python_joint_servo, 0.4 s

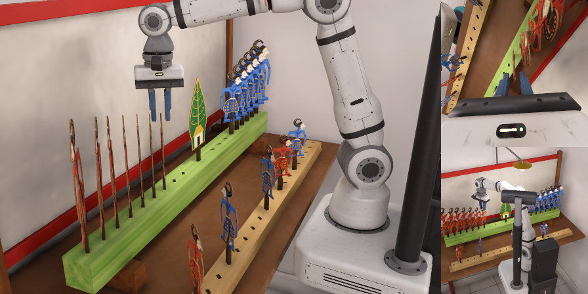R joints -25 14 90 0 77 -103, 513 214 1126, 0 1 -100, 79 62 0, 22. Torso joints 447. Base. Camera -90 1073 1468, 42 -82 -38, -89 -46 0
arm.servo_j([-0.438, 0.239, 1.562, 0.006, 1.340, -1.802])
arm.gripper.move(0.022)
torso.move(0.447)
base.move(0.000, 0.000, 0.000)

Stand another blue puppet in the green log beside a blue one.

arm.servo_j([-0.503, 0.180, 1.509, 0.005, 1.450, -1.776])
